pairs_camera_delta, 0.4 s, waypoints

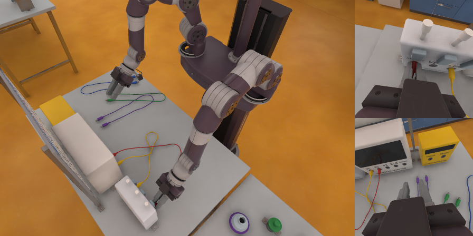R -307 -110 1041, -56 80 23, -68 -60 43, 28. L -81 333 864, -56 80 23, -68 -60 42, 13. Base. Camera 966, 2 -59 -80

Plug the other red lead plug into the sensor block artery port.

R: position x=-10 y=+12 z=+16 rotation rx=-0.1 ry=-0.3 rz=+0.3 | L: position x=+1 y=-1 z=+1 rotation rx=+0.5 ry=+0.3 rz=-0.1 grip=+15 | base forward=-1 left=+0 turn_left=+0.0
